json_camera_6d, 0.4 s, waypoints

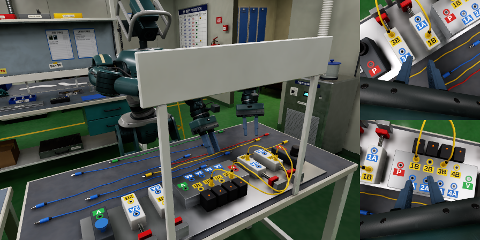R 121 107 821, 34 93 -12, -65 14 -75, 30. L 294 54 947, -1 99 -17, -95 4 31, 30. Base. Camera 530, -4 -93 -36
{"right": {"position": [0.121, 0.107, 0.821], "rotation": [0.682, -0.330, -0.652, -0.647, 0.144, -0.749], "gripper": 0.030}, "left": {"position": [0.294, 0.054, 0.947], "rotation": [-0.316, -0.163, -0.935, -0.949, 0.041, 0.313], "gripper": 0.030}, "base": [0.000, 0.000, 0.000]}

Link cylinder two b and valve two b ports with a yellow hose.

{"right": {"position": [0.090, 0.119, 0.834], "rotation": [0.938, -0.054, -0.341, -0.337, 0.075, -0.939], "gripper": 0.030}, "left": {"position": [0.350, 0.051, 0.986], "rotation": [-0.535, 0.208, -0.819, -0.834, 0.027, 0.551], "gripper": 0.030}, "base": [0.000, 0.000, 0.000]}
